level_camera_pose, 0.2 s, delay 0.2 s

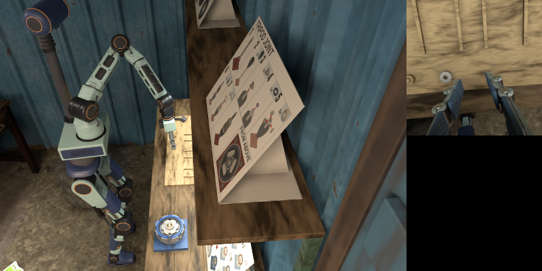R -197 1237 1379, 5 100 0, 22 -1 -98, 44. Base. Camera 2135, -1 65 76, 100 2 0
R451809595505600500522499402044 B500500500

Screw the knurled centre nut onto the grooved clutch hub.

R450817611501600500533499406044
